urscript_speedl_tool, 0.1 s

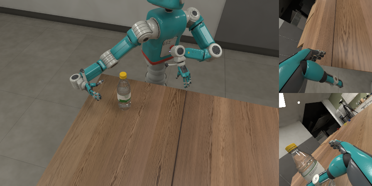R -157 702 693, 99 -16 1, -1 -7 -100, 63, tips 10 -20 74, 14 82 74, 3 83 75, -8 83 72, -19 80 58. L 236 776 816, 0 100 0, -50 0 86, 63, tips 10 8 81, 14 -69 82, 3 -70 83, -8 -70 80, -19 -69 68. Camera 832, 1 73 69, 100 -2 0

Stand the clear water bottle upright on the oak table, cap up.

halt
